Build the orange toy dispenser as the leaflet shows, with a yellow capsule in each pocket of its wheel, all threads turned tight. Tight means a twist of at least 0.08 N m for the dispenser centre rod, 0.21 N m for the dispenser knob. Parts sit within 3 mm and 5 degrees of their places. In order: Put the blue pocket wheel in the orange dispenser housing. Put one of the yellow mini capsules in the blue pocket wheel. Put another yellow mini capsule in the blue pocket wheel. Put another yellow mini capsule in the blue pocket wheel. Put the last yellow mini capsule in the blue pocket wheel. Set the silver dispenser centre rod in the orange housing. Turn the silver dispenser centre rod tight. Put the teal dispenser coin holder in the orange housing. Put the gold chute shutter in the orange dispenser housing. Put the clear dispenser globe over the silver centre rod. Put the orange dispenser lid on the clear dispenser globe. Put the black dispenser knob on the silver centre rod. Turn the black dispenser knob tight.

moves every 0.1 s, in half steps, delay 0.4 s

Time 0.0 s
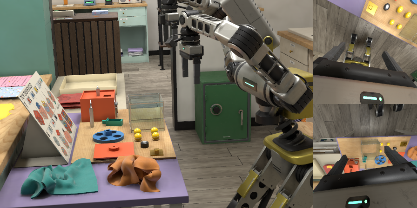C516 R512587781500600500528500404110e570560814 L528607696500600500472500596110e566565636

hold
R500496500 L500496500
R500486500e500486500 L500486500e500486500
R500474500e500472500 L500474500e500472500
R500464500e500462500 L500464500e500462500
R500454500e500458498 L500454500e500458502
R500446500e499456496 L500446500e500456502
R500452500e500458498 L500452500e500458502
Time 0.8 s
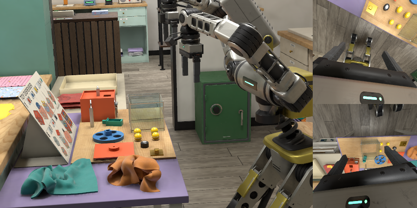C516 R512585781500600500528500404110e570558814 L528605696500600500472500596110e566564636

R500460500e500460500 L500460500e500460500
R500462500e500460500 L500462500e500460500
R500464500e500460502 L500464500e500460500
R500462500e500460502 L500462500e500460500
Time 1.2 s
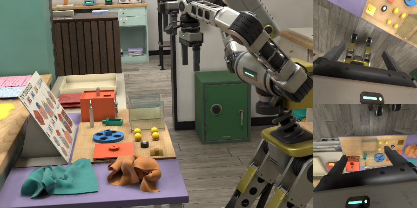C516 R512575781500600500528500404110e570549814 L528594696500600500472500596110e566555636

R500460500e500460500 L500460500e500460500
R500460500e500460500 L500460500e500460500
R500460500e500460500 L500460500e500460500
R500460500e500460500 L500460500e500460500
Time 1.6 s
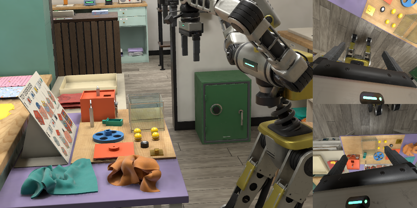C516 R512566781500600500528500404110e570541814 L528586696500600500472500596110e567546636

R500460500e500460500 L500460500e500460500
R500460500e500460500 L500460500e500460500
R500464500e500462502 L500466500e500462498
R500476500e501466506 L500476500e497466496
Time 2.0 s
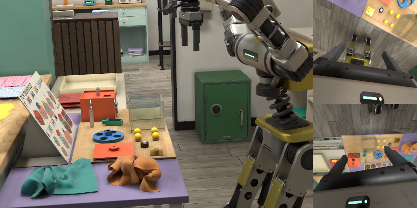C516 R512557781500600500528500404110e570532814 L528577696500600500472500596110e567537636

R500490500 L500488500e497480496
hold
L500500500
hold
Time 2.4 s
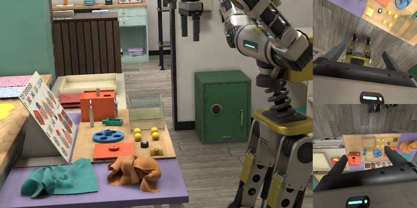C516 R512549781500600500528500404110e570523814 L528569696500600500472500596110e566528636

hold
hold
B507500508
B521500523
B537501539
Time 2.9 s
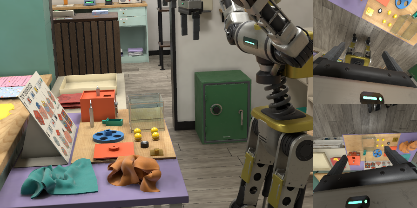C516 R512549781500600500528500404110e570521815 L528568696500600500472500596110e566526635

R489502494 L491504494 B547502550
B550503554
B545502549
B533501536
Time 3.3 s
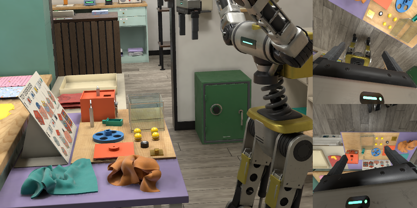C516 R505548775499600500532500405110e564521812 L525568691499600500468500595110e565526633

B516501518
hold
L506496506
hold
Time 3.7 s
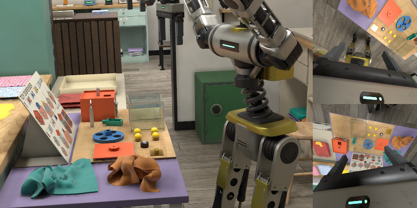C516 R477549750500600500546500411110e530520797 L509569670500600500454500589110e559526620

R498502500
hold
hold
hold
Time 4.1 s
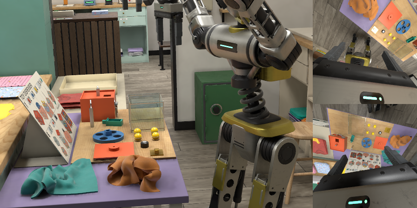C516 R475548748500600500547500412110e524520793 L509568668500600500453500588110e559526617

hold
hold
R500500502
R498502506498502500500
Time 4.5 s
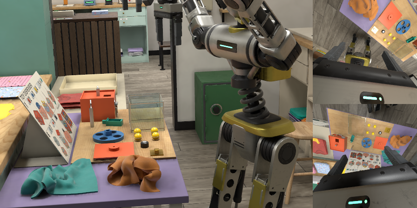C516 R475548748500600500547500412110e524521793 L509568668500600500453500588110e559526617

R494504514496506502500
R492508524496510502500
R490512532494514502500e510512520
R486514540492516502500e514516526
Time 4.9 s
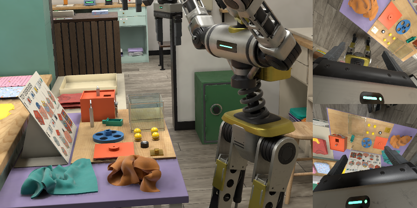C516 R475549748500600500547500412110e524521793 L508568668500600500453500588110e559526617

R483520546490520502500e512524532
R481528550488522502500e512532536
R479536554486522500500e512538540
R479542556486524500500e510544542
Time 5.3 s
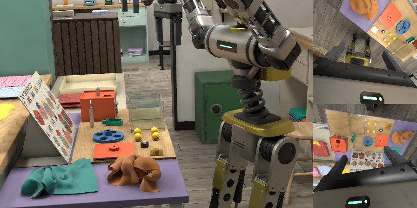C516 R473551753498600496540497408110e525523797 L508568668500600500453500588110e558526617

R479552554484524498500e508552542
R477562548484524498500
R476570540484522496500
R476578530484520494500
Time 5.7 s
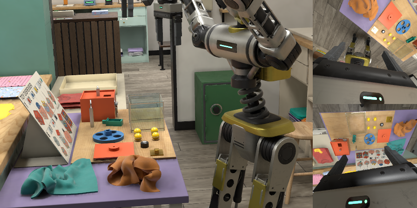C516 R469557765496599486524487404110e528530805 L508568668500600500453500588110e558526617

R476584518484518492500e488568528
R476588502484514492500e482572524
R476592486486510492500e472572516
R476592472490506492500e466568508
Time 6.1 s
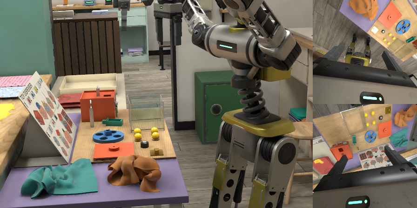C516 R464572775496596474507474404110e529543814 L508568668500600500453500588110e559526617

R476588458492502492500e464566502
R479584446494498492500e456560494
R481580440496494494500e452554487
R483574436500490496500e450544481
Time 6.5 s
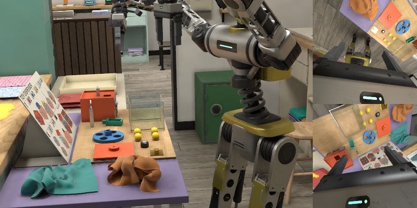C516 R459591774499593463495463407110e525558819 L508568668500600500453500588110e559526617

R487568434504486498500
R491564436508484498500
R493558442512482500500e450520467 Le498500500
R493550446514480502500e452510467
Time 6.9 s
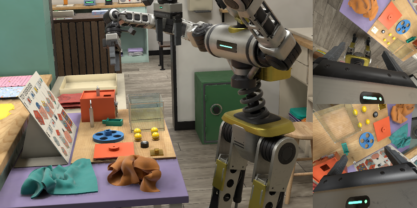C516 R454610762505591460496460409110e515571818 L508568668500600500452500588110e559526617

R491544446516478506500e450500461 Le500500498
R491540454516478506500e456498466
R490530464516480508500e462494468
R492526470516482508500e468488468 Le500500498
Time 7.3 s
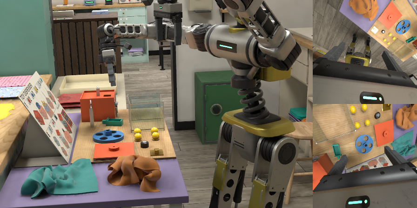C516 R452622750510593465505465407110e504578812 L508568668500600500452500588110e558526617

R492520476516484508500e472484470 Le500504500
R490516482516486510500e476486472
R488510486516488510500e480486476
R490508490514488508500e482482476
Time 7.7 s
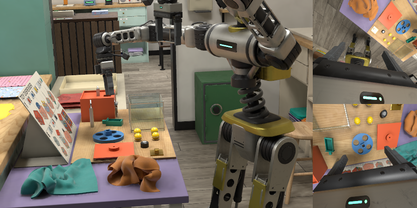C516 R450631739510598480524479405110e495578803 L508568668500600500453500588110e558526617

R492506494512490506500e486480480
R492504496508492506500
R494502496506494506500
R496500498
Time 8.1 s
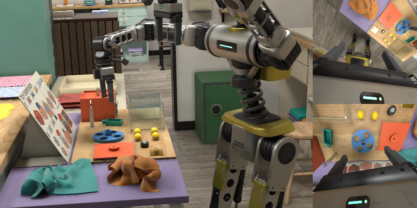C516 R448634735505600492533490406110e489574797 L508568668500600500453500588110e558526617

R498500500502500502500
R500500500502500500500
R500500500
hold
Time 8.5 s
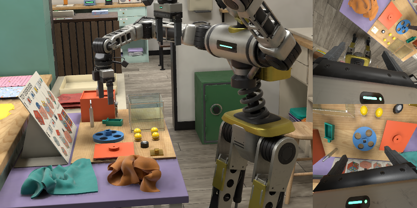C516 R446635734500600499540499408110e487572794 L508568668500600500453500588110e558526617

hold
R500522500 L510500482500494500500
R500550500 L522500458500488500500
R502578500e494514494 L537500432500480500500e553502451
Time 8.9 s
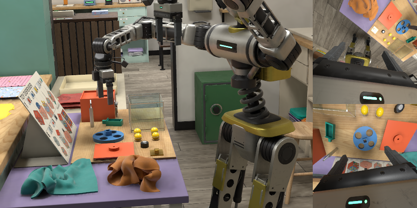C516 R446635734500600500540500408110e486572793 L508568668500600500453500588110e558526617

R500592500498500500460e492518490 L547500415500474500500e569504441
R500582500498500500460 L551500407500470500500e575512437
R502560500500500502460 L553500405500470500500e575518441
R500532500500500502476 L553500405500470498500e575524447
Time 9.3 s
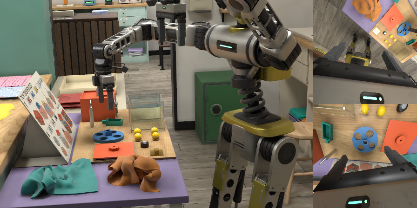C516 R446642734500600500540500408110e486573793 L512568662500600500447500585110e561527614

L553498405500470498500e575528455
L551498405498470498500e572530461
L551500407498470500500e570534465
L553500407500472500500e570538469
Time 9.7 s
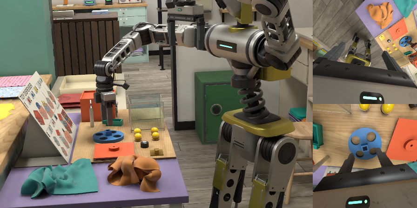C516 R446658734500600500540500408052e484577790 L523568641499600500430499571110e577529600

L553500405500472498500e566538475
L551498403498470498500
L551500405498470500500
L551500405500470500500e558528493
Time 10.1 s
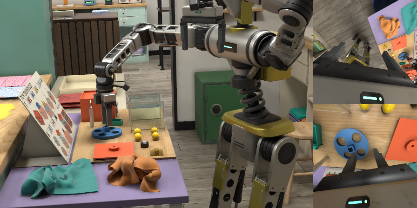C516 R446658734500600500540500408050e484577790 L534568621499600500415499553110e593536591

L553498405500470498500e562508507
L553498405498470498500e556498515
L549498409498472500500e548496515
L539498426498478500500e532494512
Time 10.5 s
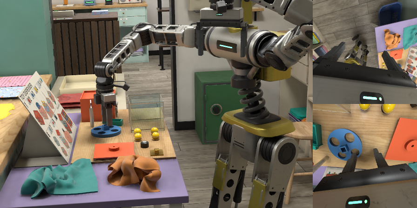C516 R446658734500600500540500408050e484577790 L546569599499600501406499533110e607545586

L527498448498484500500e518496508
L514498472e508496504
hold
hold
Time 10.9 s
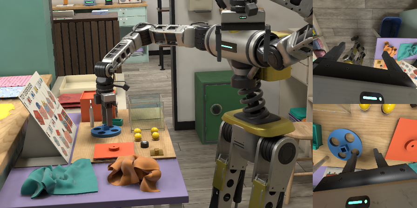C516 R446658734500600500540500408050e484577790 L557568580500600501401499512110e619547587

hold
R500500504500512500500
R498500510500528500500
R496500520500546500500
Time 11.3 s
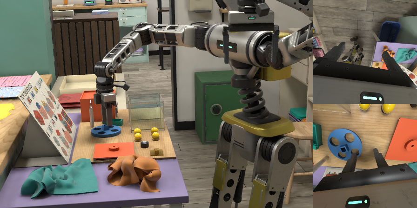C516 R446658734500600500540500408050e484577790 L559568575500600500400500507110e622546588

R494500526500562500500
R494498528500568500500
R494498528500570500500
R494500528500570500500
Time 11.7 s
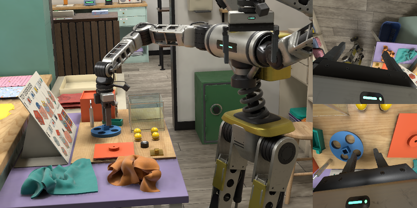C516 R445658736500600500526500404050e484577791 L559568575500600500400500507110e622546589

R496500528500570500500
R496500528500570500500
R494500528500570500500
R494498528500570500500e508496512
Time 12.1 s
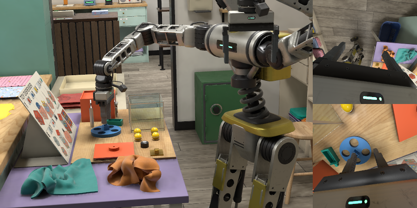C516 R444658742499600500475500403050e487578794 L559568575500600500400500507110e622546589

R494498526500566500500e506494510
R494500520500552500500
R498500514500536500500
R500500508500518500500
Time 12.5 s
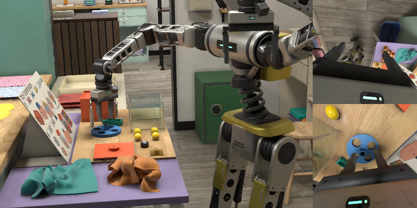C516 R443658748500600500429500429050e489578797 L559568575500600500400500507110e622546589

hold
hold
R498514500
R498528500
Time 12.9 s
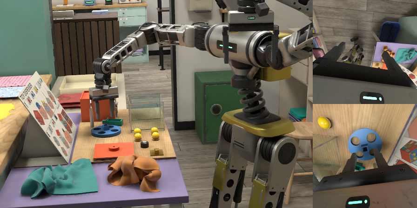C516 R442658752500600500409500458050e491578799 L559568575500600500400500507110e622546589

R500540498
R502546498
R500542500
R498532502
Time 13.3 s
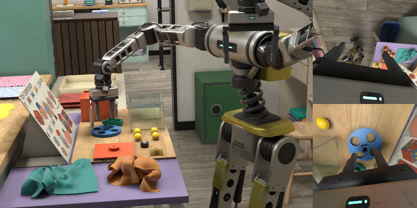C516 R442660752500600500409500458050e491578799 L559568575500600500400500507110e622546589

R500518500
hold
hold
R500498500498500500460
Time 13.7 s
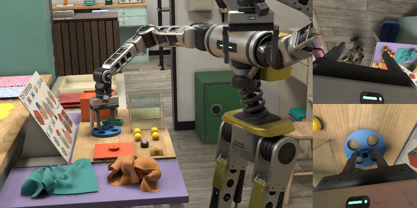C516 R442669752500600500409500458050e489581797 L559568575500600500400500507110e622546589

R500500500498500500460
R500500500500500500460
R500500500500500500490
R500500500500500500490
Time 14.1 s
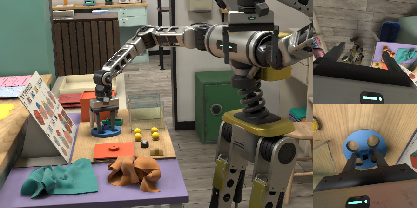C516 R442670752500600500409500458050e488581796 L559568575500600500400500507110e622546589

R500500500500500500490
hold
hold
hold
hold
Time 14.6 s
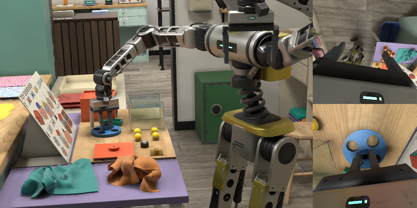C516 R442670752500600499409500458024e488581796 L559568575500600500400500507110e622546589

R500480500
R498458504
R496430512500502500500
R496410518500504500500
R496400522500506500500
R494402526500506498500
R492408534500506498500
